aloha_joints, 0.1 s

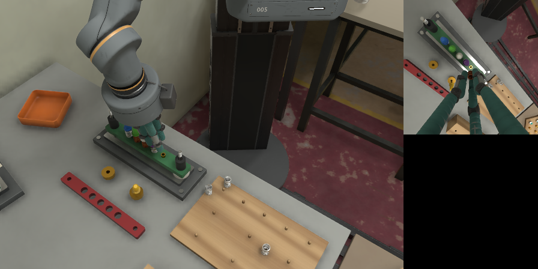R joints 43 -10 43 104 -12 53 -100, 445 -275 122, -16 13 -98, -77 60 20, 16. Torso joints 841. Base. Camera 940 -192 737, -64 2 -77, 3 100 0
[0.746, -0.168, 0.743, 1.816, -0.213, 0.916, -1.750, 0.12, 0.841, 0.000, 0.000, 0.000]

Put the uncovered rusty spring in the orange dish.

[0.766, -0.158, 0.702, 1.792, -0.244, 0.993, -1.795, 0.09, 0.841, 0.000, 0.000, 0.000]
